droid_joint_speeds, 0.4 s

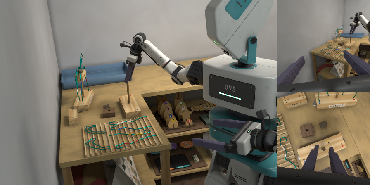R joints -51 51 107 90 -124 114 0, 62 -768 1010, 19 -30 -94, -84 -54 0, 34. L joints 14 21 6 135 -83 82 -24, 349 54 1089, 16 -98 -15, -98 -17 8, 128. Torso joints 335. Base. Camera 1124 682 1639, -57 -73 -37, -77 64 -7

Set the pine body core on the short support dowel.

[-0.16, 0.11, -0.03, -0.08, 0.03, -0.09, -0.48, 0.48, 0.00, 0.00, 0.00, 0.00, 0.00, 0.00, 0.00, 0.00, 0.000, 0.000, 0.000, 0.000]
